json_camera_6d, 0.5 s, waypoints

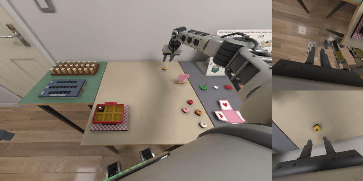R 237 -232 691, 1 38 93, -100 -2 2, 38. L -415 143 283, 0 64 77, 100 -1 1, 18. Base. Head -20 50. Camera 1264, 0 -64 -77
{"right": {"position": [0.237, -0.232, 0.691], "rotation": [-0.027, 0.926, -0.377, -1.000, -0.023, 0.016], "gripper": 0.038}, "left": {"position": [-0.415, 0.143, 0.283], "rotation": [-0.013, -0.769, 0.639, 1.000, -0.009, 0.009], "gripper": 0.018}, "base": [0.000, 0.000, 0.000], "head": [-0.347, 0.874]}

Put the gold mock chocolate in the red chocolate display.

{"right": {"position": [0.237, -0.215, 0.711], "rotation": [-0.036, 0.926, -0.376, -0.999, -0.030, 0.022], "gripper": 0.038}, "left": {"position": [-0.415, 0.143, 0.283], "rotation": [-0.014, -0.768, 0.641, 1.000, -0.011, 0.009], "gripper": 0.018}, "base": [0.000, 0.000, 0.000], "head": [-0.344, 0.874]}
